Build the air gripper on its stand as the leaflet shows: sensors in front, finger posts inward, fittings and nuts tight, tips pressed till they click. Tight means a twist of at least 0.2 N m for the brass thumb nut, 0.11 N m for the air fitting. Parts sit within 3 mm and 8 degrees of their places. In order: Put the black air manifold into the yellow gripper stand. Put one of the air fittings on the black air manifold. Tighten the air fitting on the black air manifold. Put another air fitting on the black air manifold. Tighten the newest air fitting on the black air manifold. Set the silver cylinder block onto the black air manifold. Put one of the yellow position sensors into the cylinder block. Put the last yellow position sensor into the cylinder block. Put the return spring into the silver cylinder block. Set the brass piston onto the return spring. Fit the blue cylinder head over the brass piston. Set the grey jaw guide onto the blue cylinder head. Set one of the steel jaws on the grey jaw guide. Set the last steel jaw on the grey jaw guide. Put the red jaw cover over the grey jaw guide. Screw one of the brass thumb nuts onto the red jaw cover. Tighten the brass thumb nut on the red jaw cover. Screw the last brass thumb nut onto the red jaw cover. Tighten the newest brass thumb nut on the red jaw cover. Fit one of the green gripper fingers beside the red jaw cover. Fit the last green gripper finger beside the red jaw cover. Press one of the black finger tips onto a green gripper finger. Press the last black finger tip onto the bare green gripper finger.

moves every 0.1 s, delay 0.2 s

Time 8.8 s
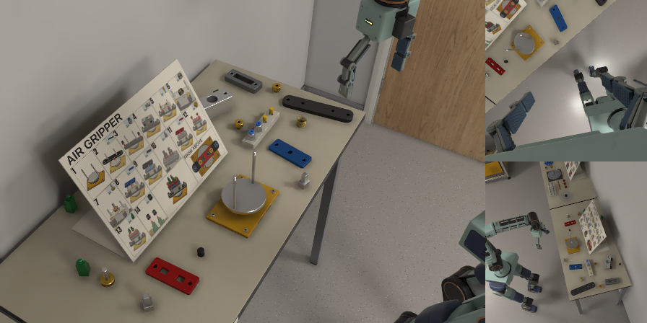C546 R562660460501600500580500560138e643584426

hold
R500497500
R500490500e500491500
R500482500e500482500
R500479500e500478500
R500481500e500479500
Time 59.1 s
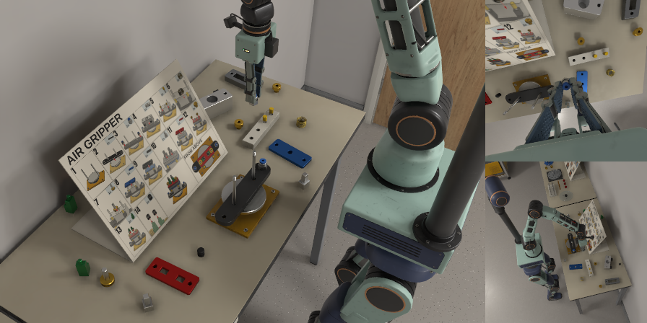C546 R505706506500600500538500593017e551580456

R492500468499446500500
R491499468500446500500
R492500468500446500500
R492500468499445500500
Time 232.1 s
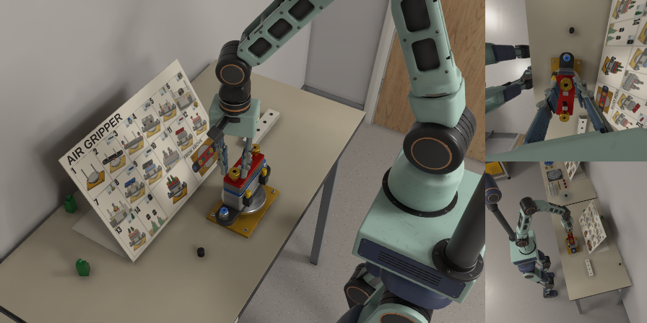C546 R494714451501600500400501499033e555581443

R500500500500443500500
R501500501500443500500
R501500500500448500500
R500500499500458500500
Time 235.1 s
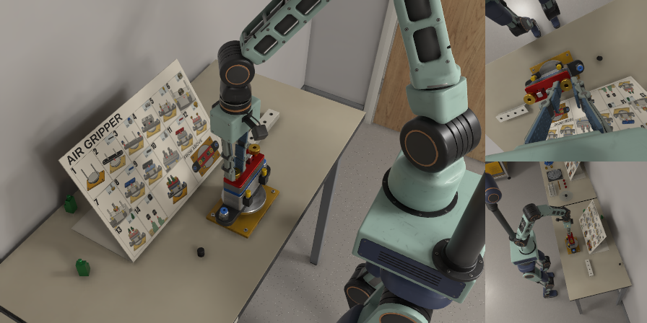C546 R495714451500600500429500429025e558583454

R500500501500557500500
R501500501500557500500
R501500501500558500500
R501500501500557499500
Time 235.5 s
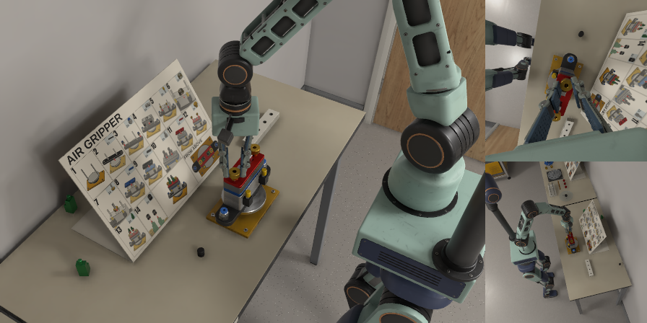C546 R494714451500600500400500507025e556582448

R501500501500557499500
R502500501500558499500
R502500501500557499500
R502500501500557499500
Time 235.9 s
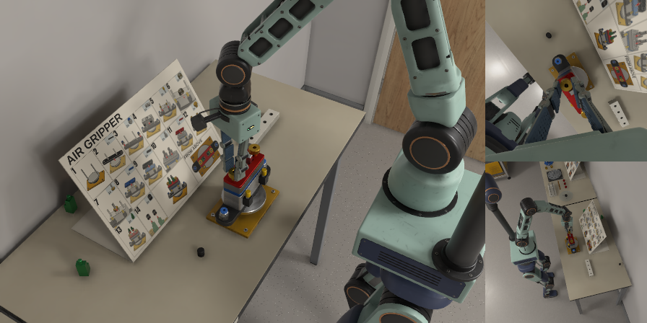C546 R494714451500600500441500581025e555581442

R502500500500557499500
R502500500500557499500
R502500500500557499500
R502500500499557500500
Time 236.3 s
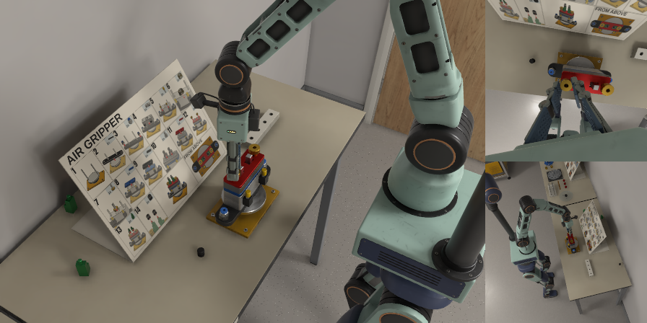C546 R494714451500600500523500597025e554581438

R502500499499557500500
R502500499500557499500
R502500499500558499500
R501500499499557500500
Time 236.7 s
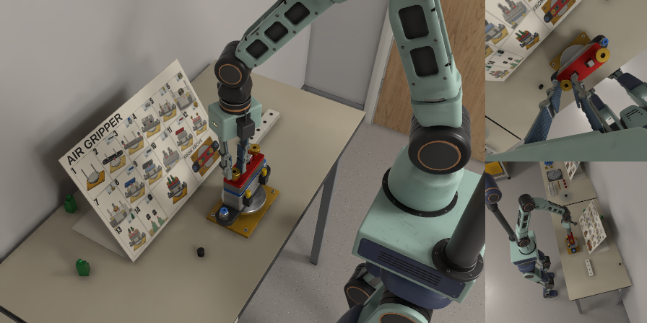C546 R494714452500600500589500546025e552580434

R501500499499556500500
R501500499500557500500
R501500499500558500500
R500500499500557500500
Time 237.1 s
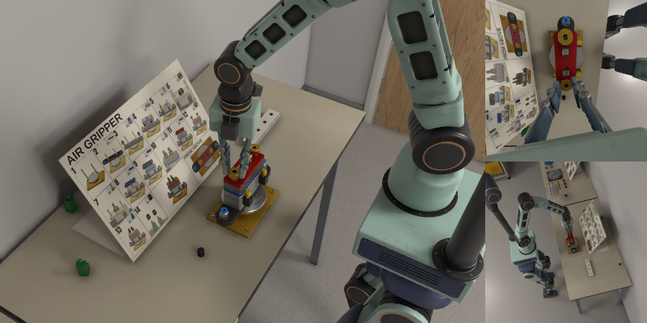C546 R495714452500600500593500462025e551581430

R500500499500557499500
R500500499500557500500
R500500500500557500500
R500500500500549500500
